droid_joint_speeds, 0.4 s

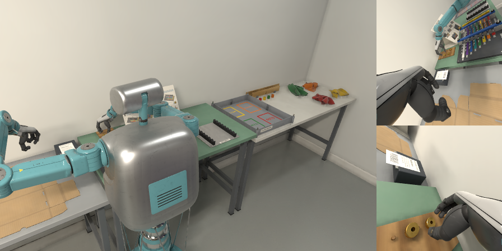R joints 91 8 -89 54 76 -49 11, 661 5 45, 0 0 -100, 79 61 0, 34, tips 15 22 125, 23 71 126, 6 71 125. L joints 93 95 -62 108 115 -78 -28, 401 419 228, 0 1 -100, -71 71 1, 16, tips 17 -25 106, 17 -69 108, 6 -43 74. Torso joints 269. Base. Camera -826 427 970, 70 -51 -50, -57 -82 5

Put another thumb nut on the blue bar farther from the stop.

[-0.07, -0.05, -0.08, -0.11, 0.03, 0.12, -0.05, 0.64, 0.000, 0.000, 0.000, 0.000, 0.000, 0.000, 0.000, 0.000, 0.000, -0.01, 0.00, -0.01, 0.00, 0.00, 0.01, -0.01, 0.84, 0.000, 0.000, 0.000, 0.000, 0.000, 0.000, 0.000, 0.000, 0.000, 0.004, 0.000, 0.000, 0.000]
